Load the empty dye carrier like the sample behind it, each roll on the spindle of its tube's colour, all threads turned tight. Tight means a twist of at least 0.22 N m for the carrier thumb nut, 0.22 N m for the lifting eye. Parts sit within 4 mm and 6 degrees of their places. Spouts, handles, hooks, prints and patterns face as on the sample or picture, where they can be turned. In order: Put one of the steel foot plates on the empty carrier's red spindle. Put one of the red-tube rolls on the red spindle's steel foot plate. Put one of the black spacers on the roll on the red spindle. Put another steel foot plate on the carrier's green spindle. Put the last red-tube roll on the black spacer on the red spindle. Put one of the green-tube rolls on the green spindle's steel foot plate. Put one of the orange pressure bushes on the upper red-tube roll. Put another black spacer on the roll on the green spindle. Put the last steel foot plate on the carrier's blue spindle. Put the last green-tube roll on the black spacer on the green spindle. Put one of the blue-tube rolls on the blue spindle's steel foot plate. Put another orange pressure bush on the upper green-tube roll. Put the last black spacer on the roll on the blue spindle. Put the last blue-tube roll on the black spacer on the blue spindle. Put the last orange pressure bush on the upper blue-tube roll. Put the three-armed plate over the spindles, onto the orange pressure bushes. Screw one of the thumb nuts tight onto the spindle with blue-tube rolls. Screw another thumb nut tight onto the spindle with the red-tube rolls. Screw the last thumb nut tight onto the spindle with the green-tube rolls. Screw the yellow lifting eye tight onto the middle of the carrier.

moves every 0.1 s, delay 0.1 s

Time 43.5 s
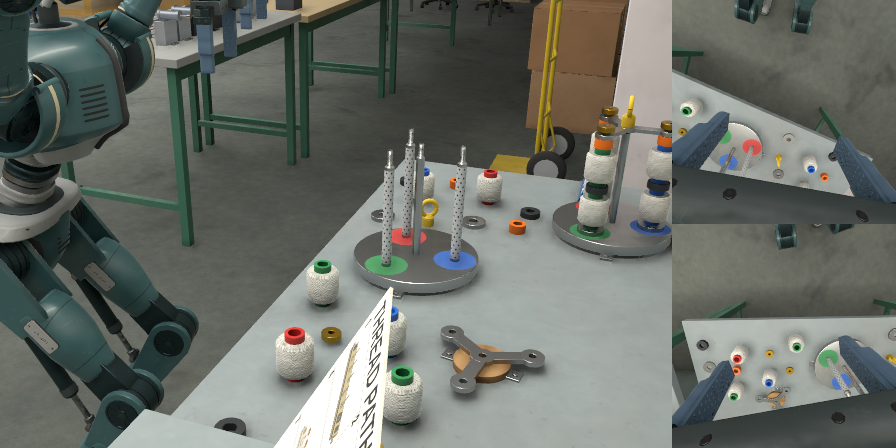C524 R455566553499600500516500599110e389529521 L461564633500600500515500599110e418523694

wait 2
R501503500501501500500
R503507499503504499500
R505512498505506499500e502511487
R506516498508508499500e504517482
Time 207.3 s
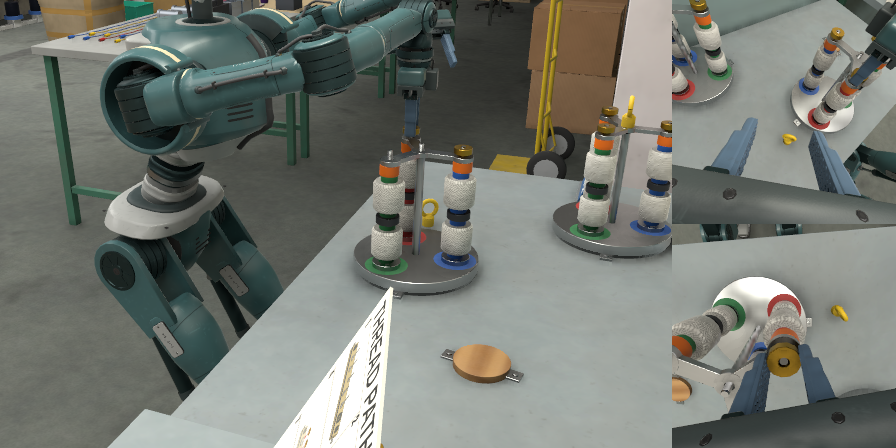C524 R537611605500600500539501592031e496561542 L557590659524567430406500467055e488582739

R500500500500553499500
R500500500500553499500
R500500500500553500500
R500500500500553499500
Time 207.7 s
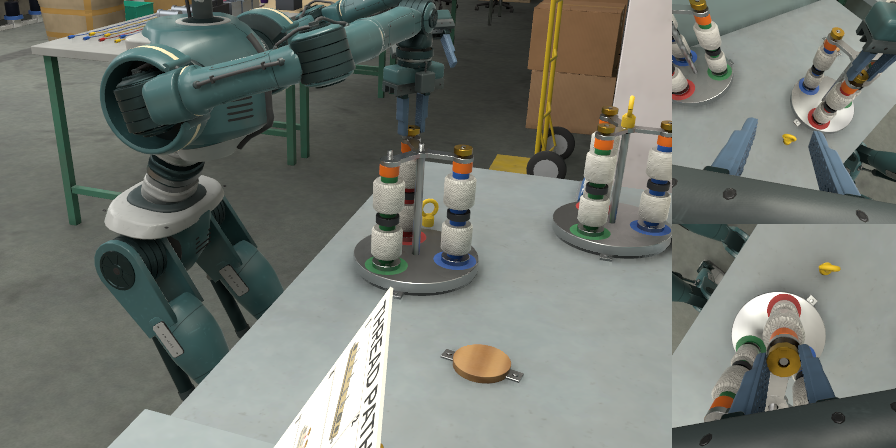C524 R537611605499600499589501545031e495559542 L557590659524567430406500467055e488582739

R500500500500553499500
R500500500500552499500e496489502
R501500500500553499500
R501500500500553499500
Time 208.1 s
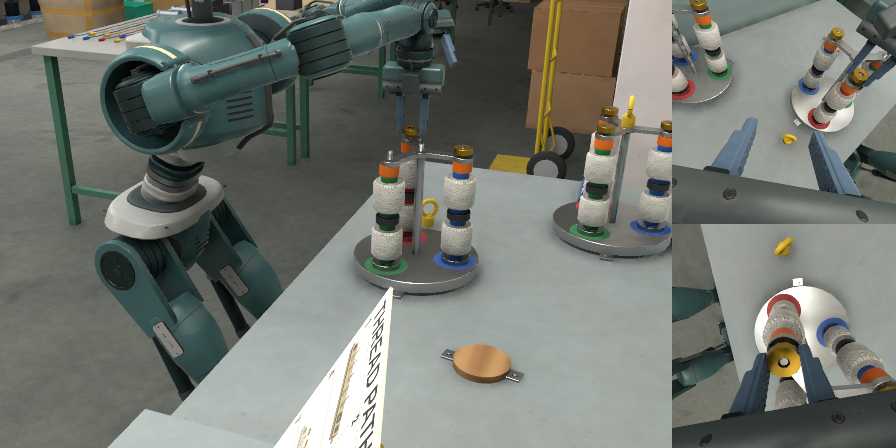C524 R537611605499600500591501459031e494555543 L557590659524567430406500467055e488582739

R501500500500552499500
R501500500500552499500
R501500500500553499500
R501500500500553499500
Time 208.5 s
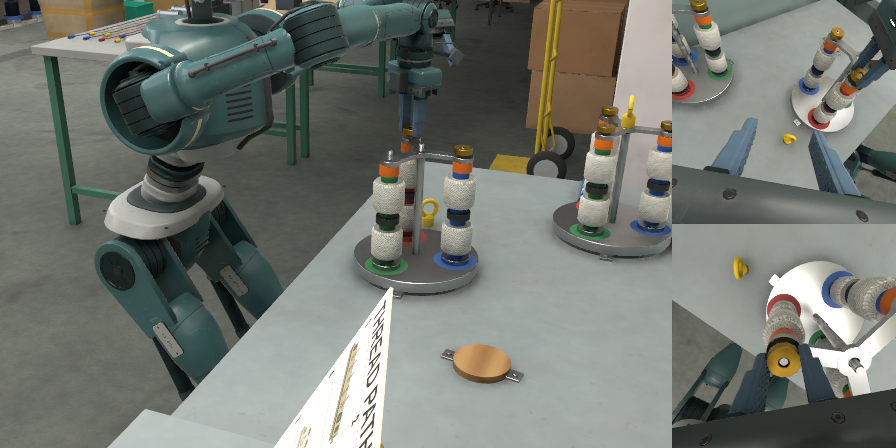C524 R537611605499600500534500406031e492551544 L557590659524567430406500467055e488582739

R501500500500552499500e494485505
R501500500499553499500
R501500500499553499500
R501500500500553499500
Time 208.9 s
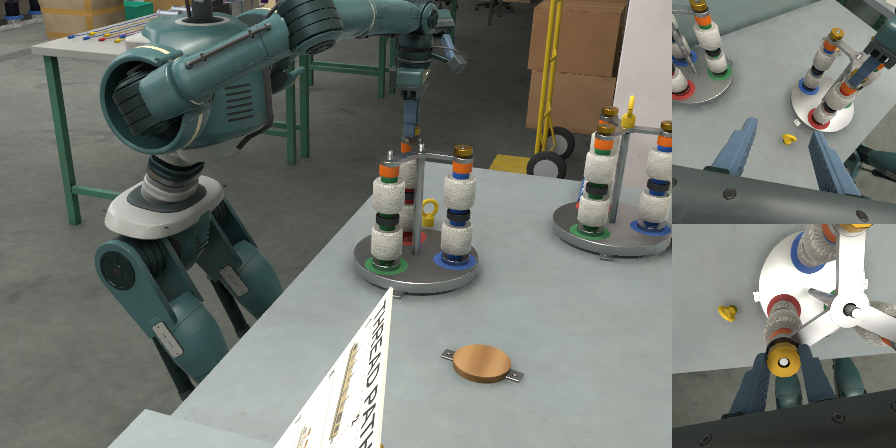C524 R537611605499600500457500410031e490546547 L557590659524567430406500467055e488582739

R501500500500553499500
R501500500500553500500
R501500500500552500500
R501500500500553499500
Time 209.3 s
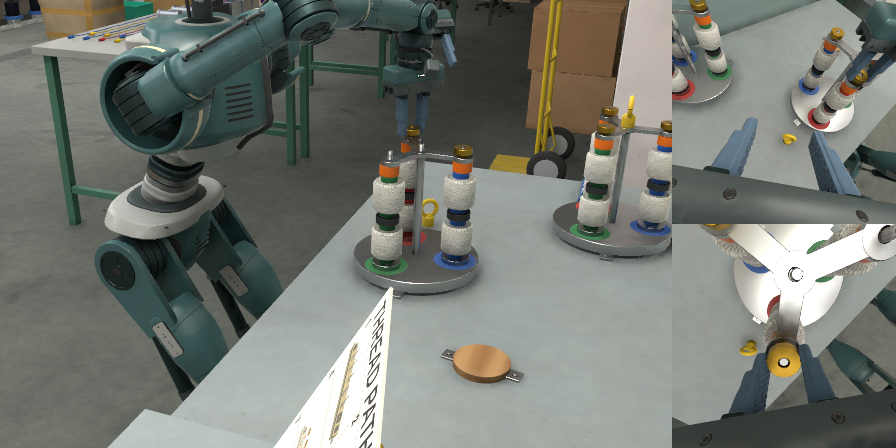C524 R537611605499600500405499468031e488541550 L556590659524567430406500467055e488582739

R500500500500552500500
R500500500500545500500
R500500500500535500500
R500500500500520500500
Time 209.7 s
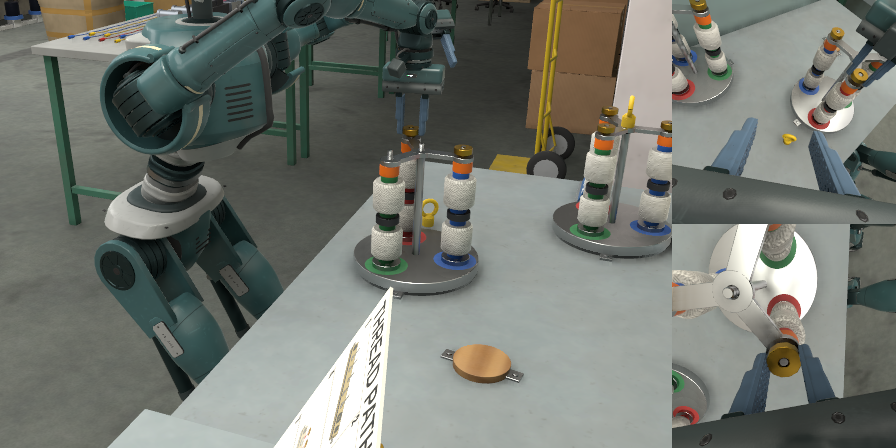C524 R537611605500600500405500532031e486537552 L557590659524567430406500467055e488582739

hold
hold
R500500500500486500512
R500500500500471500500
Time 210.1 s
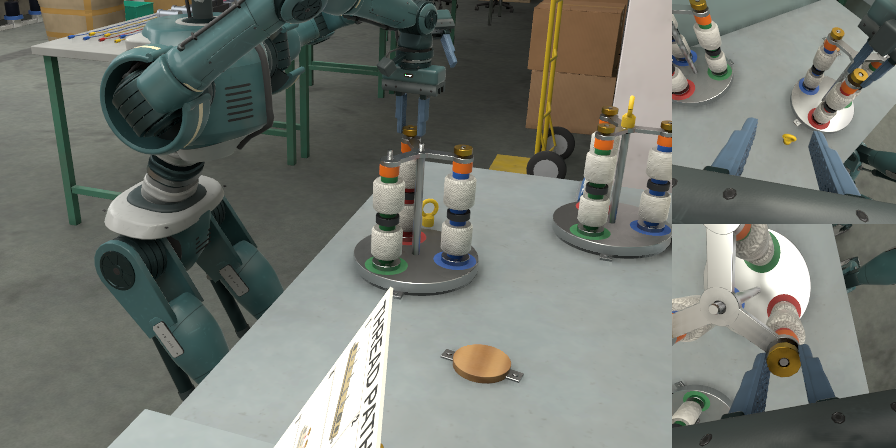C524 R537611605500600500411500546031e485537553 L557590659524567430406500467055e488582739

R501500500500459500500
R500500500499451500500
R500500500499449500500
R500500499500447500500
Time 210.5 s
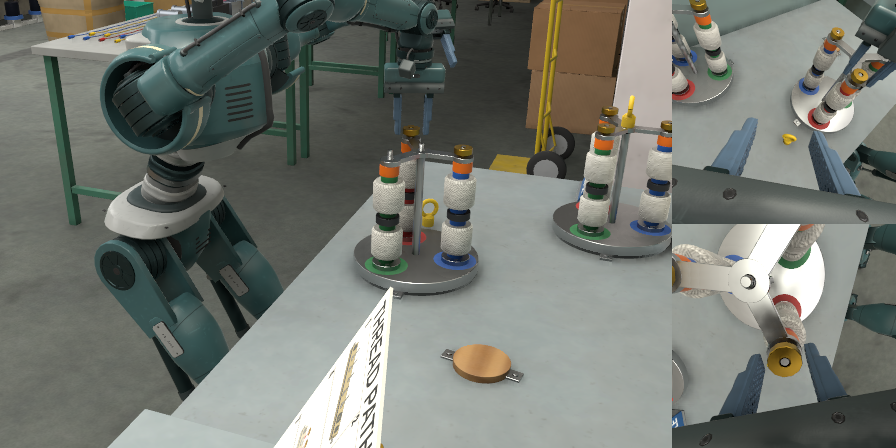C524 R537611605500600499401500483043e488541549 L557590659524567430406500467055e488582739

R500500499500447500500
R500500500500448500500
R500500500500449500500
R500500500500448500500e504508496
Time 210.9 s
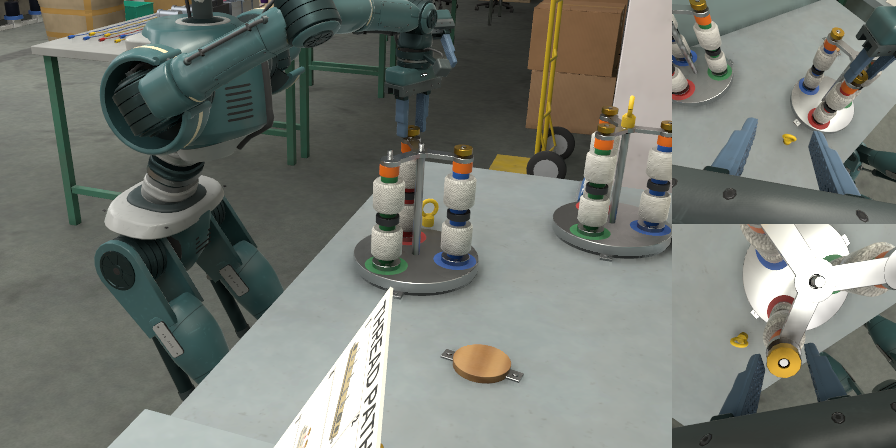C524 R537611605500600500443500418043e491547546 L557590659524567430406500467055e488582739

R500500500500447500500
R500500501499447500500
R500501500499448500500
R500501500500448500500
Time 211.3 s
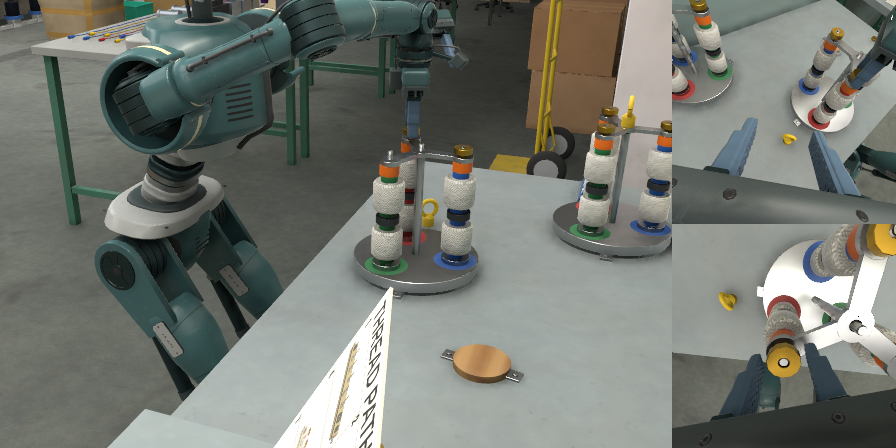C524 R537611605500600499518499402043e492551544 L557590659524567430406500467055e488582739

R500500500500448501500
R500500500500447500500
R500500500500447500500
R500500500500448500500
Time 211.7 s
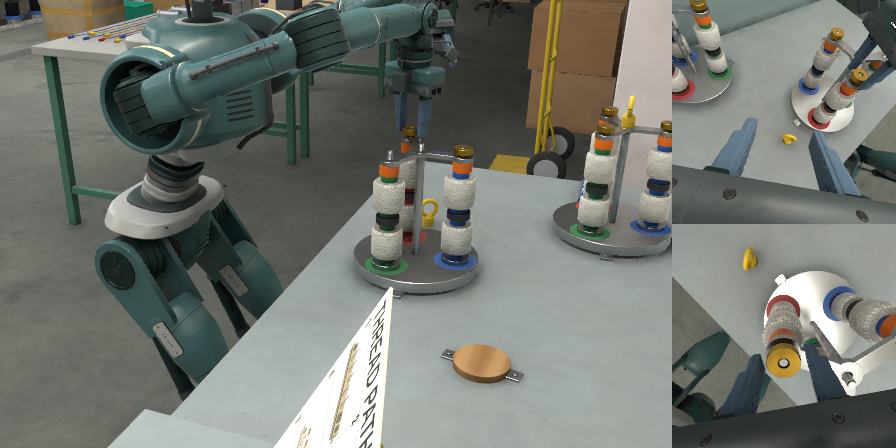C524 R537611605500600500583500444043e494556543 L557590659524567430406500467055e488582739

R500500500500448500500
R500500500499448500500
R500500500499448500500e502504501
R500500500500448501500
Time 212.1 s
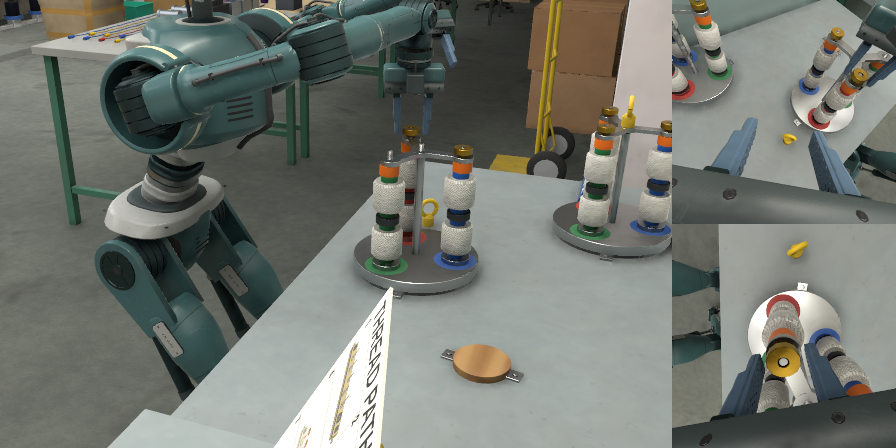C524 R537611605500600499598500519043e495559542 L557590659524567430406500467055e488582739

R500500500500447501500
R500500500500447500500
R500500500500448500500
R500500500500448500500
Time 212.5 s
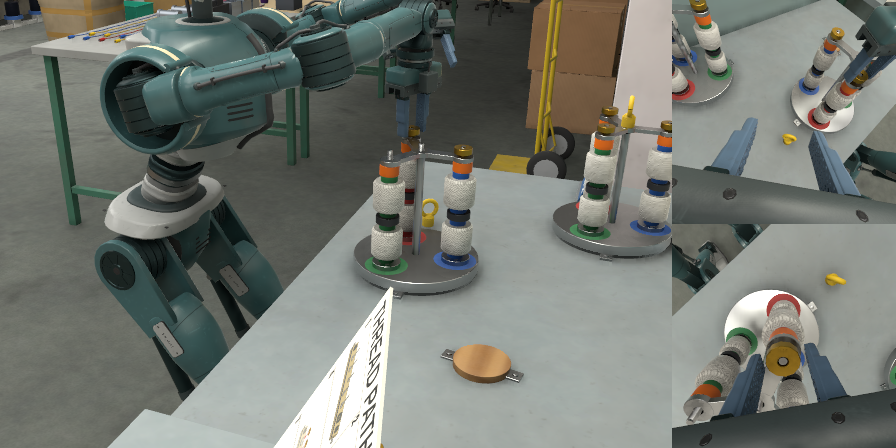C524 R537611605500600500555500583043e496562542 L557590659524567430406500467055e487582739

R500500500500448500500
R499500500499449500500
R500501500499456500500
R500500501500467500460
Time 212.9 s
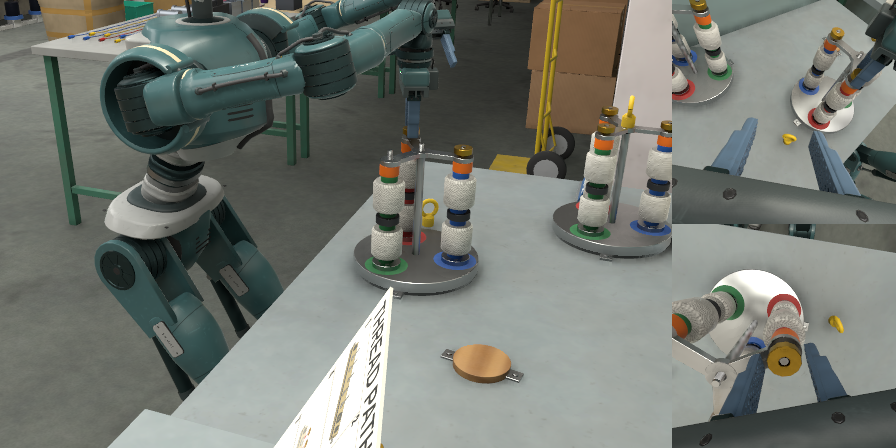C524 R537611605500600500483500598043e497565542 L557590659524567430406500467055e487582739

R500500500500494500460
R500500500500521500460
R500500500500539500500
R500500500500549500500e497492499
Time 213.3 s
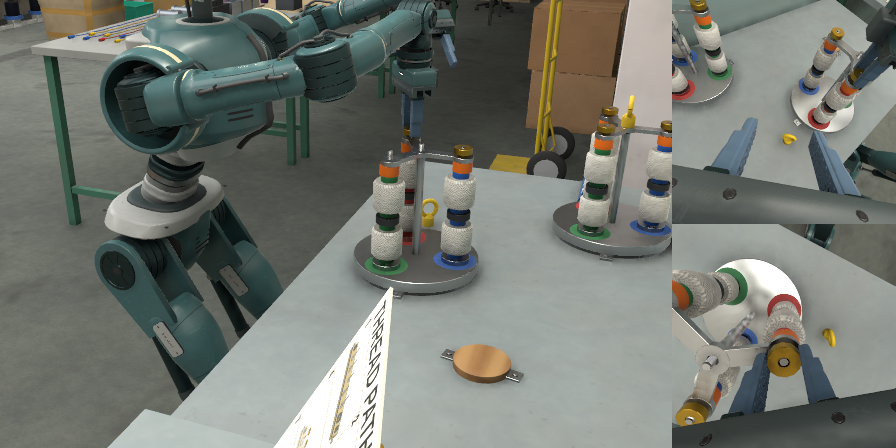C524 R537611605500600500486500599031e497564542 L557590659524567430406500467055e487582739

R500500500500552500500
R500500500500552500500
R500500500500552500500
R500500500500552500500
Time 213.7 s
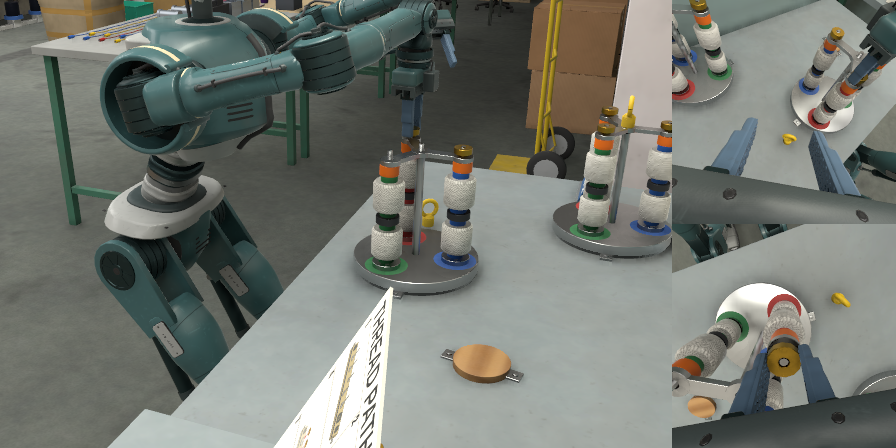C524 R537611605500600500559501581031e496561542 L557590659524567430406500467055e488582739

R500500500500552499500
R500500500500553499500
R500500500500552499500
R500500500500553499500e496489501
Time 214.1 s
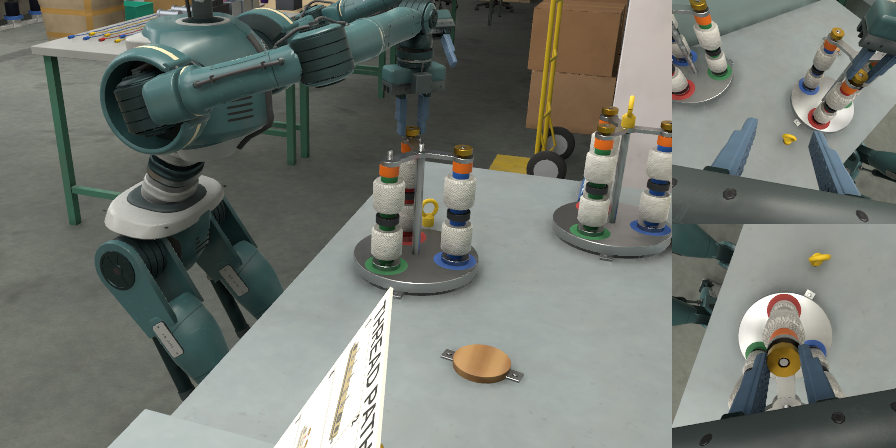C524 R537611605499600499599501515031e495559542 L557590659524567430406500467055e488582739

R501500500500552499500
R501500500500552499500
R501500500500553499500
R501500500500553499500
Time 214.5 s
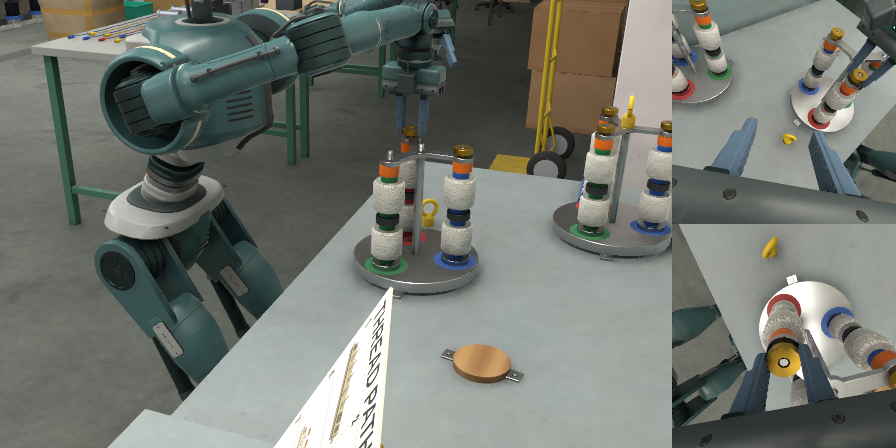C524 R537611605499600500580501441031e494555543 L557590659524567430406500467055e488582739

R501500500500552499500
R501500500500552499500
R501500500500553499500e495487504
R501500500499552499500
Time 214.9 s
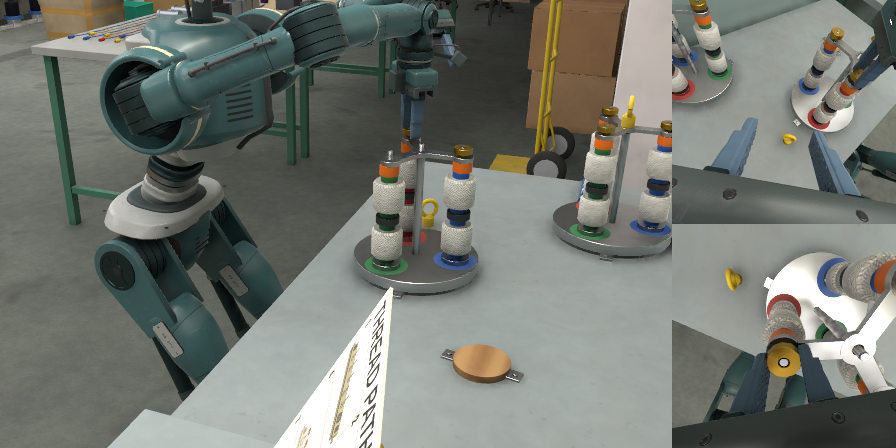C524 R537612605499600500514500401031e492550544 L557590659524567430406500467055e488582739

R501500500499552499500
R501500500499552499500
R501500500499552499500
R501500500500552499500
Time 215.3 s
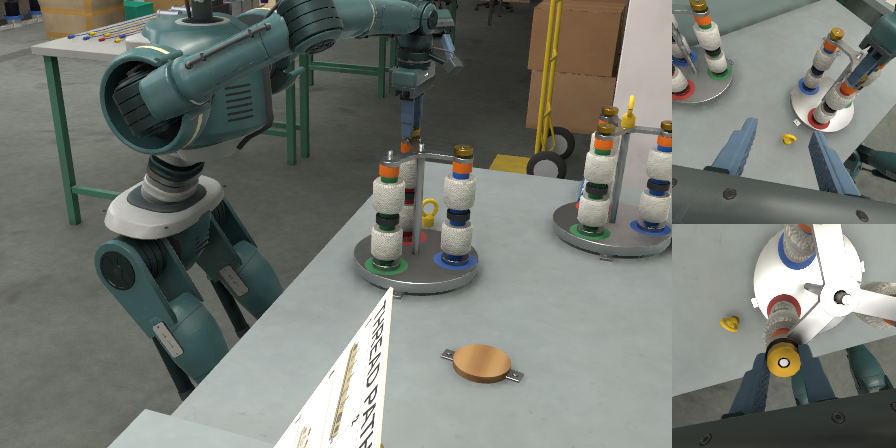C524 R537612605499600500440500420031e490546547 L557590659524567430406500467055e488582739

R501500500500552500500
R501500500500553500500
R501500500500553500500
R501500500500551500500e492486511
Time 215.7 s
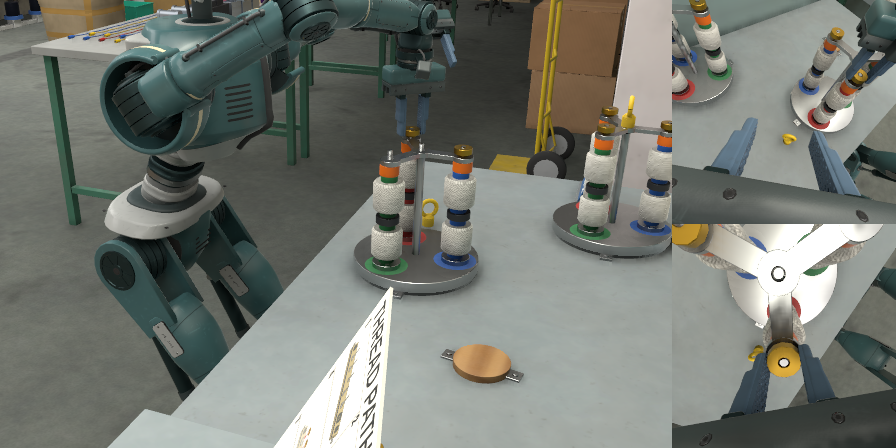C524 R537612605499600500401499486031e488541550 L556590659524567430406500467055e488582739

R501500500500544499500
R501500500500535499500
R501500500500520500500
hold
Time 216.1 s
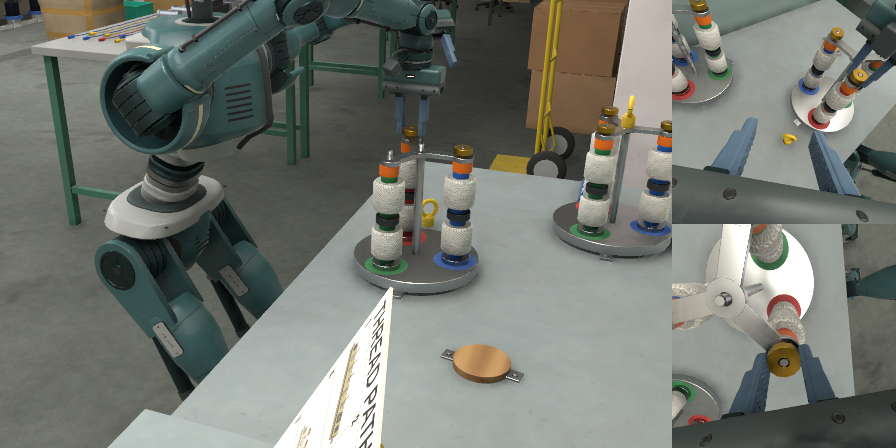C524 R537612605499600500410500544031e485537553 L557590659524567430406500467055e488582739

hold
R500500500499486500512
R500500500499471500500
R500500500500459500500
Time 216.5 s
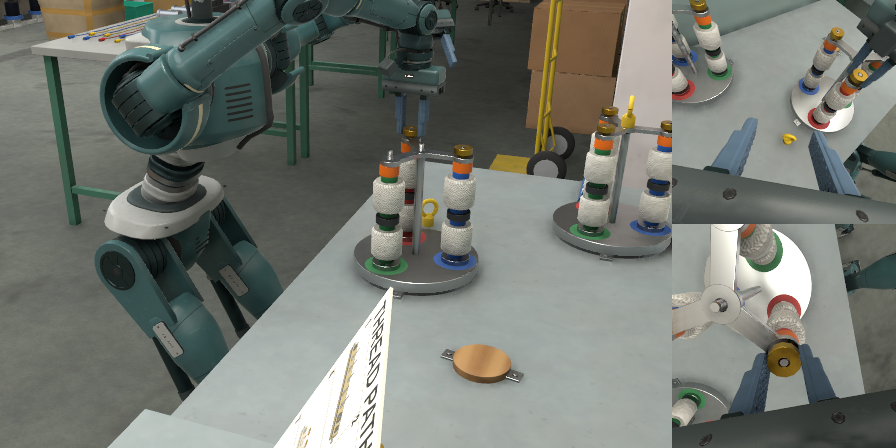C524 R537612605500600499406500534040e486538552 L557590659524567430406500467055e488582739

R500500500500451500500
R500500500500448500500
R500500500500448500500
R500501500500447500500
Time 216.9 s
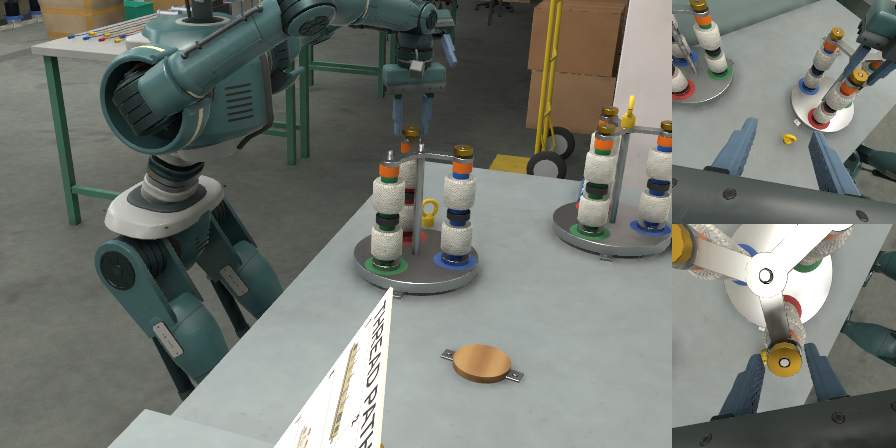C524 R537612605500600500404500472043e488542549 L557590659524567430406500467055e488582739

R500501500500447500500
R500500499499448500500
R500500500499448500500
R500500500500448501500
